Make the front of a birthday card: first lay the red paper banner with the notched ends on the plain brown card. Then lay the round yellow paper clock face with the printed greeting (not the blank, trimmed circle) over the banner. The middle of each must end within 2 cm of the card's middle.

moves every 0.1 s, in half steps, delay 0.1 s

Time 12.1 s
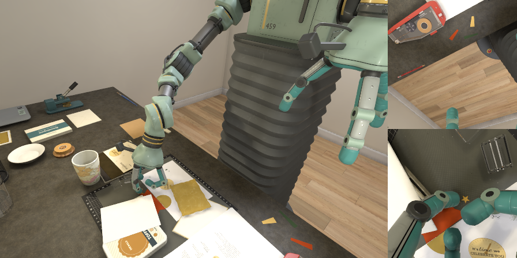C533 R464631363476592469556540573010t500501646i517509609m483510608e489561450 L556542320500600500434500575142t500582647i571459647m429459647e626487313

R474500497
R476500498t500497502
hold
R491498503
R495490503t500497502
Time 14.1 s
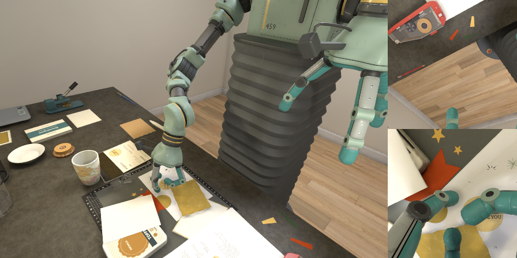C533 R478630365476592469556539573009t500500647i517509609m483510608e493566454 L556542320500600500434500575142t500582647i571459647m429459647e626487313

R507500507
R512500512
R521500518
R528500523
R528500523t500502499
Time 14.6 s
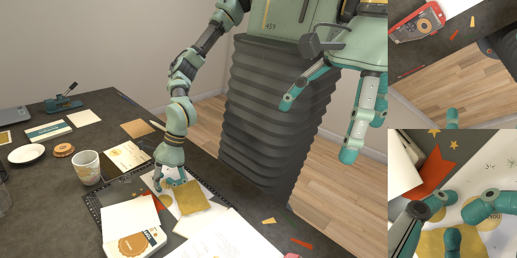C533 R480631366476592469556540573010t500499647i517509609m483510608e493567455 L556542320500600500434500575142t500582647i571459647m429459647e626487313

R525500521
hold
R508498510
R503490507t500503499
R499482504500498500500
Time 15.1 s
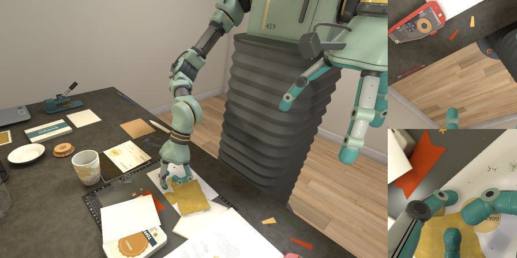C533 R484631369476592469556540573010t500499647i517509609m483510608e494568457 L556542320500600500434500575142t500582647i571459647m429459647e626487313

R488480498500488500500
R475482492500478500500t500499500
R460488485500468500500
R449490479500464500500
R443490476500464500500
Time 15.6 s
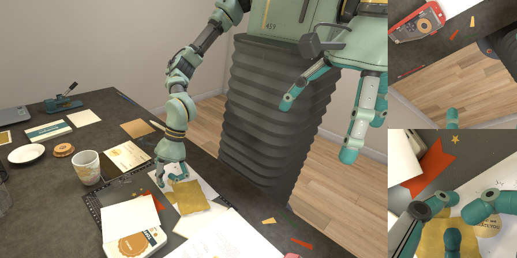C533 R480628367480592466547539579010t500501646i517509609m483510608e491566457 L556542320500600500434500575142t500582647i571459647m429459647e626487313

R445488478500464500500
R453488481498464500500
R462490487498466500500
R477492494498476500500
R488494498
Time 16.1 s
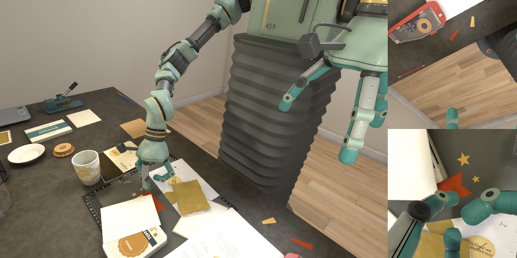C533 R470627363489592462526539588010t500500646i517509609m483510608e485559454 L556542320500600500434500575142t500582647i571459647m429459647e626487313

hold
hold
hold
R502504502
R502512502
R504518503
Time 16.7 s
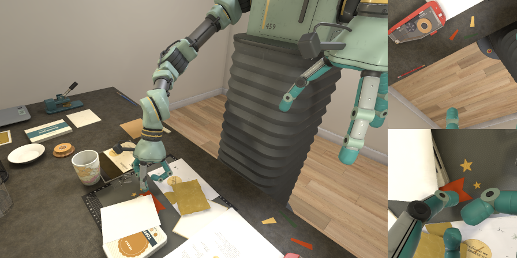C533 R470627362490592462523540589010t500500646i517509609m483510608e484558454 L556542320500600500434500575142t500582647i571459647m429459647e626487313

R502520502
R502516502
R501512504
R501506504
R503502505
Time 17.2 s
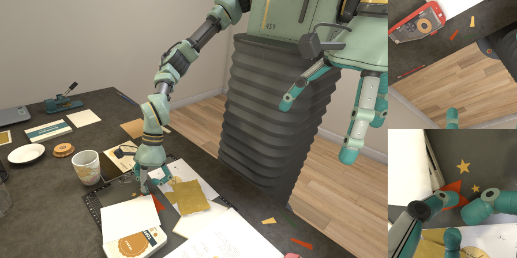C533 R470631362490592462523540589010t500500646i517509609m483510608e486559453 L556542320500600500434500575142t500582647i571459647m429459647e626487313

R505502509
R508502514
R511502518
R514502523t500501500
R515502527
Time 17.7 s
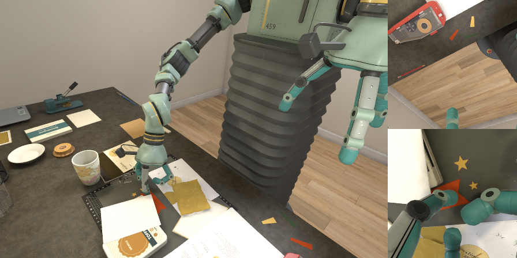C533 R471631363490592461523540589010t500498647i517509609m483510608e485560454 L556542320500600500434500575142t500582647i571459647m429459647e626487313

R517502531
R514502535502498500500t500503499
R507502538t500504498
R497502540
R486502542t500505498
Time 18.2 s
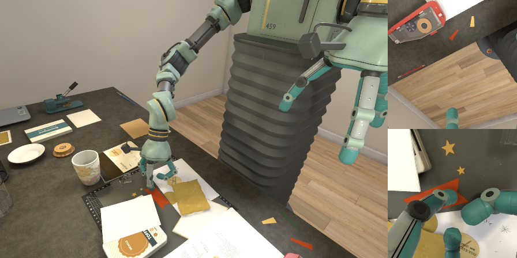C533 R473631368490592461522540589011t500498648i517509609m483510608e484561460 L556542320500600500434500575142t500582647i571459647m429459647e626487313

R478502545t500504498
R472502546t500504498
R469502547
R467502549
R467502551
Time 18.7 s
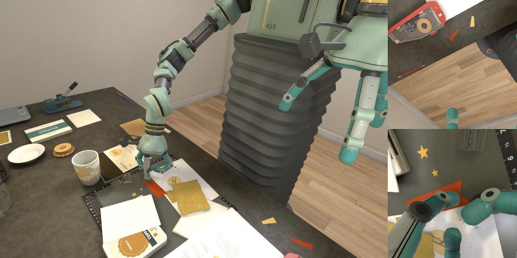C533 R469631376490592462522540589010t500501646i517509609m483510608e481560467 L556542320500600500434500575142t500582647i571459647m429459647e626487313

R464502553t500501499
R468502555
R475502559500502500500
R498502557500508500500e499506549
R519502554500516500500t500501500e508514548
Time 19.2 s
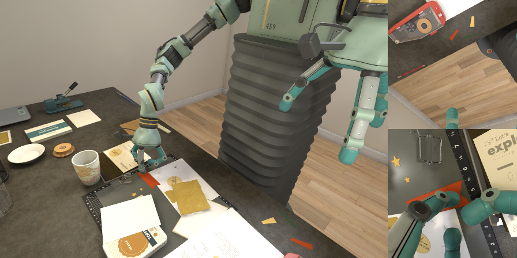C533 R463631386490592461523540589010t500501646i517509609m483510608e478559475 L556542320500600500434500575142t500582647i571459647m429459647e626487313

R536502551502522500500t500501500e517522544
R546502549502528498500t500501500
R549502545500530498500
R551502544500532500500
R551502544500532500500
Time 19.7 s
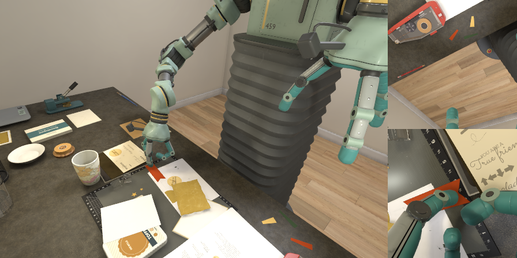C533 R469631395484592463537540584010t500499647i517509609m483510608e481562485 L556542320500600500434500575142t500582647i571459647m429459647e626487313

R551502546500534500500
R549502545500534500500t500503498
R549502545500534500500
R549502545502532500500
R551502544502532498500
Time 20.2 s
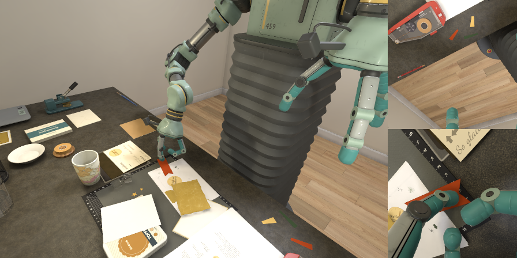C533 R479631403476591468554541573009t500500647i517509609m483510608e486567491 L556542320500600500434500575142t500582647i571459647m429459647e626487313

R549504543502532498500
R549506543500532498500
R549508543500532500500
R549508545500532500500
R540506548500530500500
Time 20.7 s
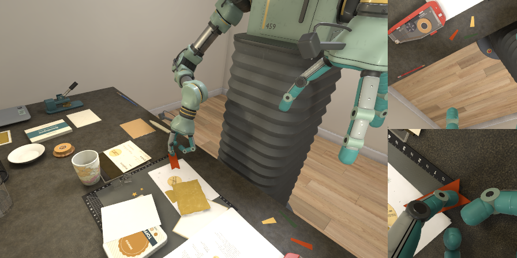C533 R488631411470592474569540560010t500500647i517509609m483510608e493573495 L556542320500600500434500575142t500582647i571459647m429459647e625487313

R527502552500528500500
R514502557500524500500
R505502562502522500500e523506543
R499502563502520500500t500501500
R499502561500520498500
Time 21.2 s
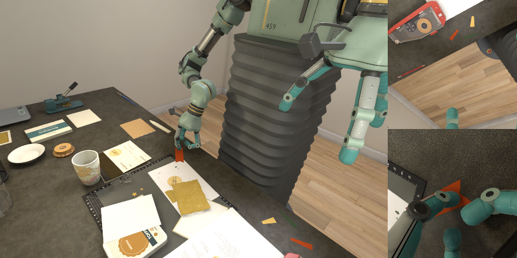C533 R492631421465592479579540547010t500501646i517509609m483510608e500576502 L556542320500600500434500575142t500582647i571459647m429459647e625487313

R500502559500520498500
R500502555500518500500t500500501
R503502551502518500500
R505504550502516500500t500499500
R506504546
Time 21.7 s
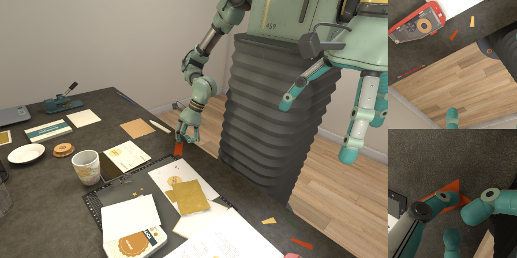C533 R492631431463592484584540537010t500501647i517509609m483510608e503576510 L556542320500600500434500575142t500582647i571459647m429459647e625487313

R509504542
R509502538
R510502534
R508502526t500501500
hold
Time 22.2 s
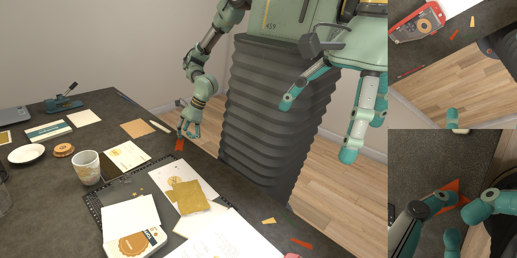C533 R494631438463592486585540534010t500499647i517509609m483510608e505574516 L556542320500600500434500575142t500582647i571459647m429459647e625487313

hold
hold
hold
R501494504t500502500
R501484504
R499484496500490500500t500502499
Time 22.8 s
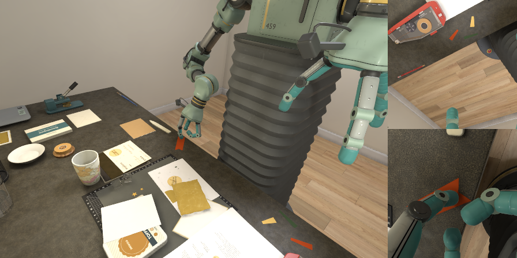C533 R494631440463592486585540534009t500500647i517509609m483510608e505574517 L556542320500600500434500575142t500582647i571459647m429459647e625487313

R497486485500478500500t500500499
R495494473500468500500t500499500
R494498466500464500500
R493504468500470500500
R494508477498476500500
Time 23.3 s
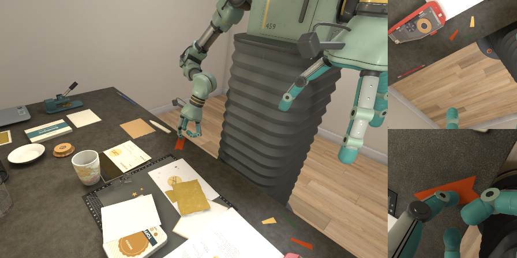C533 R494630435466592480579540547010t500500647i517509609m483510608e501572516 L556542320500600500434500575142t500582647i571459647m429459647e625487313

R498512487
R499510496
R502506500500498500500
hold
R507504507500504500500
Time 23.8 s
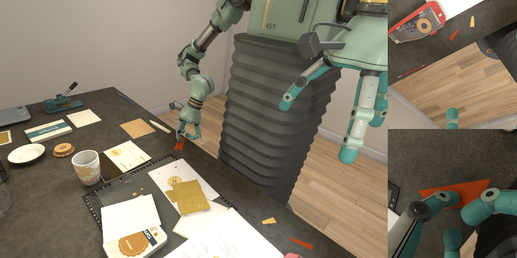C533 R493631433467592477575540553010t500500647i517509609m483510608e498571515 L556542321500600500434500575142t500582647i571459647m429459647e625487313

R512504512500510500500
R519504520500518498500
R524504525500524498500
R527504529500528498500
R529504530500528500500t500502499
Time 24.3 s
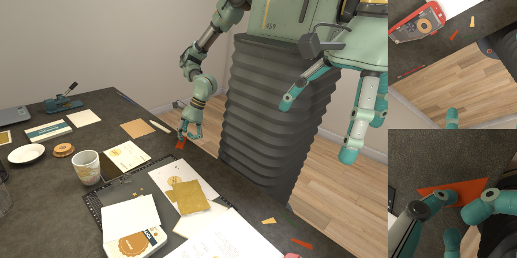C533 R495631435465592480579540546011t500498648i517509609m483510608e501572516 L556542320500600500434500575142t500582647i571459647m429459647e625487313

R527504529502526500500
R524502525502522500500t500503498
R517502519
R510502510500508498500
R505494507t500502499
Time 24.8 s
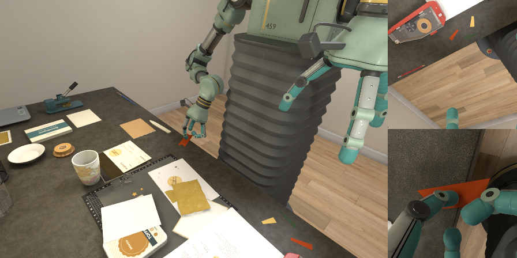C533 R499631439463592485585540534010t500500646i517509609m483510608e508576517 L556542320500600500434500575142t500582647i571459647m429459647e625487313

R503486505
R507472505
R513458506t500500501
R521446510t500499501
R526440513
